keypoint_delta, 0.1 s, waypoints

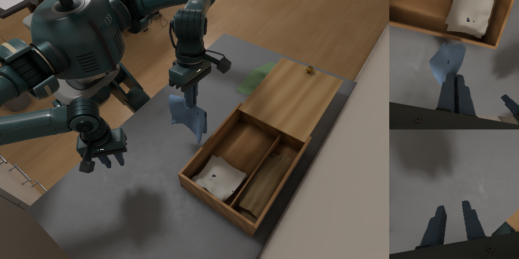R -263 622 354, 0 100 1, -98 0 -17, 26. L -41 513 470, -6 99 -16, -60 -16 -78, 3. Base. Camera 739, -5 80 59, 100 6 0

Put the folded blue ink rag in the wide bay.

R500500500500501501500501500 L517497484500501498505501505 B500500500
